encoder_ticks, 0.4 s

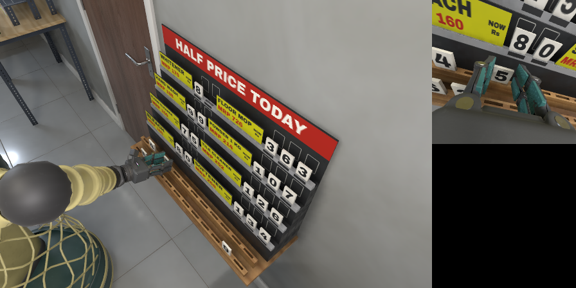R joints 105 -7 42 113 -10 61 138, 614 313 86, 62 71 -34, 76 -65 1, 44. Torso joints 654. Base. Camera 939 -358 989, -11 66 -74, 99 17 -1
3237,1965,2523,3336,1934,2738,3618,44,654,0,0,2048

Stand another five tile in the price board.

3232,1962,2524,3326,1934,2732,3617,30,654,0,0,2048
